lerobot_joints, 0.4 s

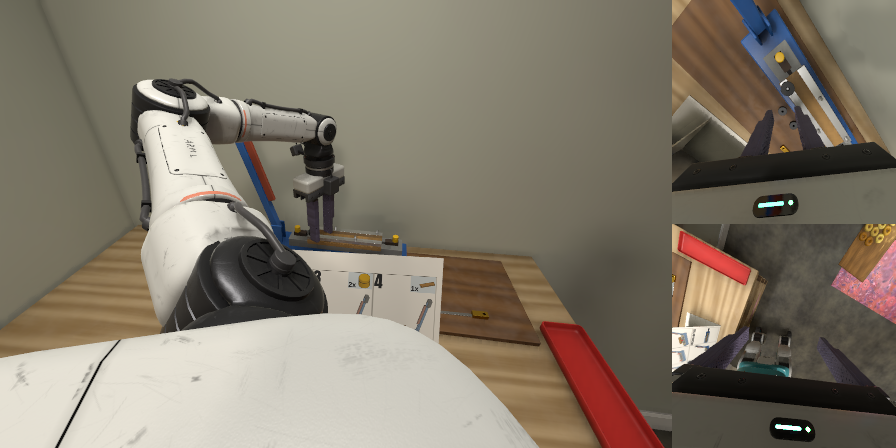R joints 127 15 -85 68 -60 115 -118, 435 -72 460, 0 0 -100, 0 -100 0, 128. L joints 57 118 -78 80 108 -75 -87, 165 720 142, 0 0 -100, 76 65 0, 39. Torso joints 395. Base. Head 80 32. Camera 86 88 565, 15 83 -53, 98 -18 0
{"right_j1.pos": 126.8, "right_j2.pos": 14.6, "right_j3.pos": -85.0, "right_j4.pos": 68.0, "right_j5.pos": -59.9, "right_j6.pos": 114.9, "right_j7.pos": -118.1, "right_grip.pos": 100, "left_j1.pos": 56.8, "left_j2.pos": 117.6, "left_j3.pos": -78.1, "left_j4.pos": 80.4, "left_j5.pos": 108.1, "left_j6.pos": -75.0, "left_j7.pos": -87.1, "left_grip.pos": 31, "t1.pos": 394.5, "forward.pos": 0.0, "left.pos": 0.0, "turn_left.pos": 0.0, "pan.pos": 79.6, "tilt.pos": 32.1}

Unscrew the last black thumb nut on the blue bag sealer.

{"right_j1.pos": 126.8, "right_j2.pos": 14.6, "right_j3.pos": -85.0, "right_j4.pos": 68.0, "right_j5.pos": -59.9, "right_j6.pos": 114.9, "right_j7.pos": -118.1, "right_grip.pos": 100, "left_j1.pos": 60.8, "left_j2.pos": 114.3, "left_j3.pos": -78.1, "left_j4.pos": 68.5, "left_j5.pos": 106.5, "left_j6.pos": -80.6, "left_j7.pos": -141.0, "left_grip.pos": 31, "t1.pos": 394.5, "forward.pos": -0.1, "left.pos": -0.1, "turn_left.pos": 0.0, "pan.pos": 79.5, "tilt.pos": 32.1}
